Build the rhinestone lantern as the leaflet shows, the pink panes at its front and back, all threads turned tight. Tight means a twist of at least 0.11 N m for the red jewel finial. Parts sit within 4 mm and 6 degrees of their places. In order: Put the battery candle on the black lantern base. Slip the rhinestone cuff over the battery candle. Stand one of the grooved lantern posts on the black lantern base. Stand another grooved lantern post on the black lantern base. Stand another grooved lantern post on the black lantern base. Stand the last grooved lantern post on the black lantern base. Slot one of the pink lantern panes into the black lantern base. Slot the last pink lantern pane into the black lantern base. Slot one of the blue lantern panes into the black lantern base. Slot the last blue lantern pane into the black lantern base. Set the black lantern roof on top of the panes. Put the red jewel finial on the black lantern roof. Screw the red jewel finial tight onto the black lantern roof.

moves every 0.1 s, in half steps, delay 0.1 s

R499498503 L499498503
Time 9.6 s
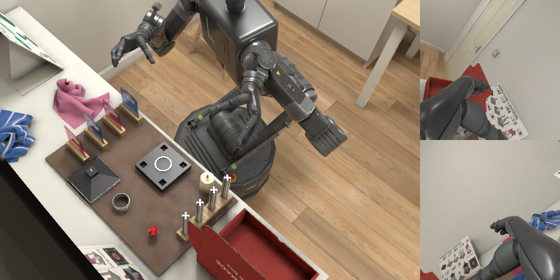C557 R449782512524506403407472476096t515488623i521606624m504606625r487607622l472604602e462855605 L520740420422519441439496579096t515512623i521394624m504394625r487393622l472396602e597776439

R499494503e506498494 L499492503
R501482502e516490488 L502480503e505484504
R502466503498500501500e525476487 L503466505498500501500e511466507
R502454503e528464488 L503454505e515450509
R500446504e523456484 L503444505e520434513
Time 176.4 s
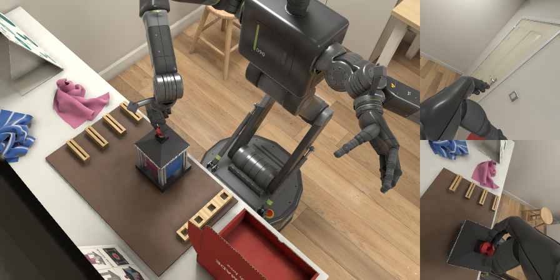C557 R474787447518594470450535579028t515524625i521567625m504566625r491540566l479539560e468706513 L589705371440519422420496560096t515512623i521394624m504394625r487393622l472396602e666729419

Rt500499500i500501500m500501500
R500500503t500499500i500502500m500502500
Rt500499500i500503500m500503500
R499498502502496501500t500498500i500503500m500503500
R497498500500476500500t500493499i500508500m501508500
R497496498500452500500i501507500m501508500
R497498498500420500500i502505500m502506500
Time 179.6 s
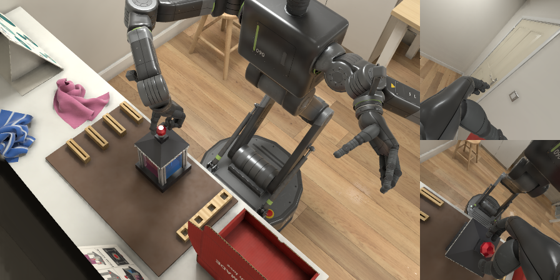C557 R475787448481594471551535579046t515516624i523577626m506577625r491540566l479539560e458733514 L589705370440519422420496560096t515512623i521394624m504394625r487393622l472396602e666729419

R496500502500440500500
R496500502502462501500
R499498502500482500500
hold
R499500502500500500500
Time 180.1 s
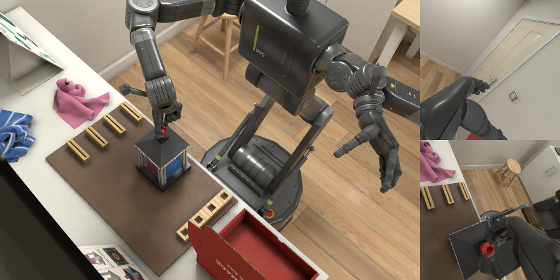C557 R475787448494594466517534592046t515516624i523577626m506577625r491540566l479539560e458732513 L589705370440519422420496560096t515512623i521394624m504394625r487393622l472396602e666729419

hold
hold
Rt501511500i498491500m498491500
hold
Ri498491500m499491500
Rt501504500
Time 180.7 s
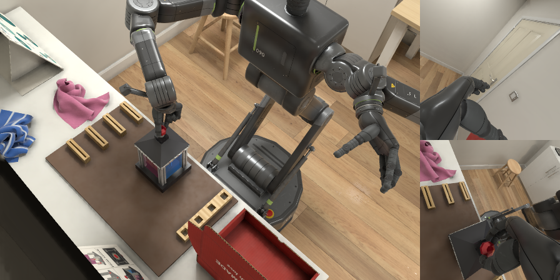C557 R474787447494594467517534593029t516525624i522569626m504568625r491540566l479539560e458732513 L589705370440519422420496560096t515512623i521394624m504394625r487393622l472396602e666729419

Rt501506500i499494499m500497500
Rt501509500i499493498m500496499
Rt501512499i499492498m500495499
Rt501514498i499491497m500495498
Rt501516496i500490497m500494498
Rt501517495i500489497
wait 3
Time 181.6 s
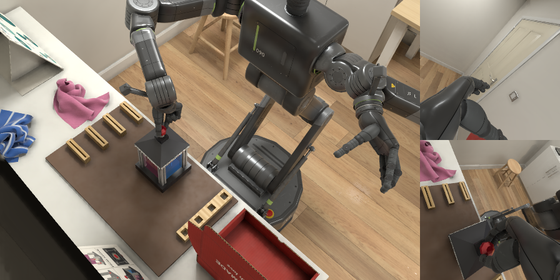C557 R474787448494594466517534592026t516526625i521567625m504566625r491540566l479539560e458732513 L589705370440519422420496560096t515512623i521394624m504394625r487393622l472396602e666729419

hold
R500500503500524500500
R502500501500550500500
R504500501500580500500e498504503
R506500499500602500500
R504500498500614500500e494498513
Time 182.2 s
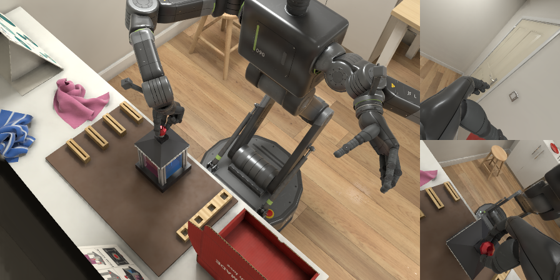C557 R475787448480594472553534578026t515526625i521567625m504566625r491540566l479539560e457733513 L589705370440519422420496560096t515512623i521394624m504394625r487393622l472396602e666729419

R504500498498616499500
R502500497498616499500e488494528
R501500496498616499500
R499500494500614500500
R499500494500614500500e490482532
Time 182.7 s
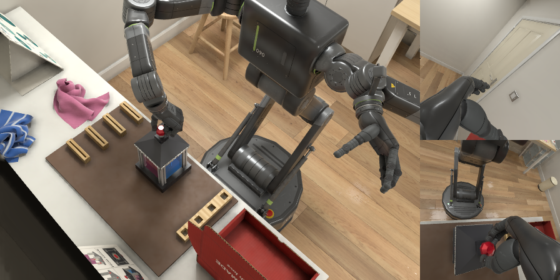C557 R475787447466594502594534494026t515526625i521567625m504566625r491540566l479539560e455732520 L589705370440519422420496560096t515512623i521394624m504394625r487393622l472396602e666729419

R496500495500616500500
R495500497500616500500e494470533
R494500498500616500500
R494500498499614502500e502462521
R491500499499616502500
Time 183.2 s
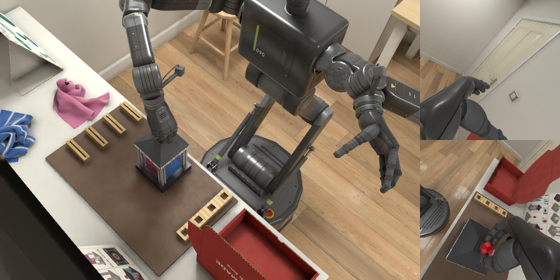C557 R475787447484594531544535417026t515526625i521567625m504566625r491540566l479539560e454724526 L589705370440519422420496560096t515512623i521394624m504394625r487393622l472396602e666730419

R491500499500616500500e511456508
R492502501498616499500e514458500
R493502503500616500500
R492500504500616500500
R493502507500614500500e525462479
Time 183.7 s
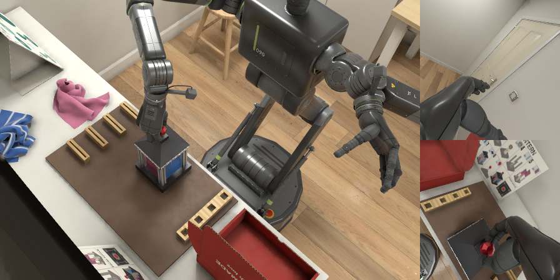C557 R475787446518594529451534420026t515526625i521567625m504566625r491540566l479539560e457714526 L589705371440519422420496560096t515512623i521394624m504394625r487393622l472396602e666730419

R494502508500614500500e528462474
R494500508502616501500
R496500509503616500500
R499502509501616498500e525486464
R499502509500616500500e528484464
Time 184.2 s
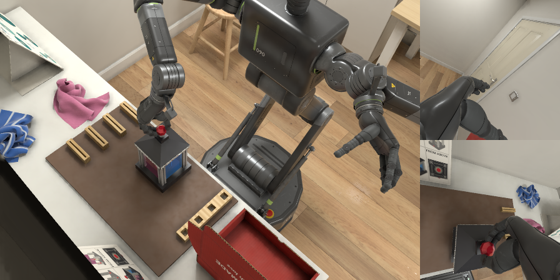C557 R474787447535594499406535501026t515526625i521567625m504566625r491540566l479539560e464708520 L589705370440519422420496560096t515512623i521394624m504394625r487393622l472396602e666730419

R500500510502612501500
R503500510503600500500
R504502505501584498500
R502502504500560500500
R502500504500538500500
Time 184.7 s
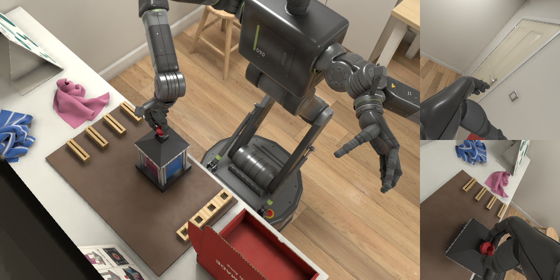C557 R474787447521594473441534573026t515526625i521567625m504566625r491540566l479539560e468707514 L589705370440519422420496560096t515512623i521394624m504394625r487393622l472396602e666729419

R500500503501518498500
hold
hold
Rt500502500i500499500m500501500
Rt500501500i500499500m501500500
Rt500500499i500501500m500501500
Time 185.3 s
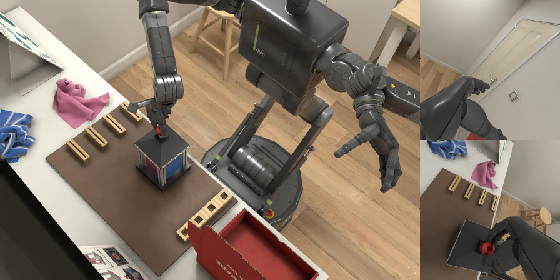C557 R474787447518594471450534580027t515524625i521567626m504566625r491540566l479539560e468707513 L589705370440519422420496560096t515512623i521394624m504394625r487393622l472396602e666729419

Rt500500499
Rt500499500i500502500m499502500
R499498502500496500500t500498500i500502500m500503500e506492499
R497496500500476500500t500494500i500506500m500506500
R497496498497450500500t500492500i501509500m501509500
